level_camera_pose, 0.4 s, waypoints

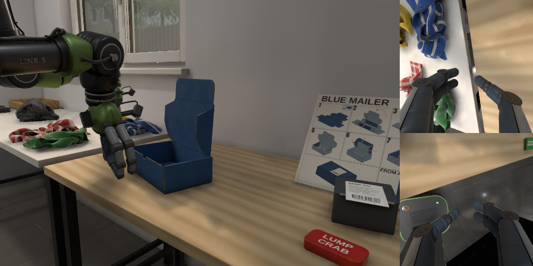R -159 196 551, 34 90 -28, 54 -42 -73, 23, tips 0 -21 146, 12 20 147, -12 20 147. L -348 191 1155, -14 90 41, 51 42 -75, 29, tips 0 23 146, 12 -22 147, -12 -22 147. Base. Camera 330, 0 21 98, 100 -1 0
R460549388534590472554458427023t500500500i500500500m500500500 L413548539486590541551542425029t500500500i500500500m500500500 B500500500

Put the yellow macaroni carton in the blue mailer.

R484551383528591470526463411080t500471500i500529500m500529500 L423541529493592539561535429081t500526500i500473500m500473500
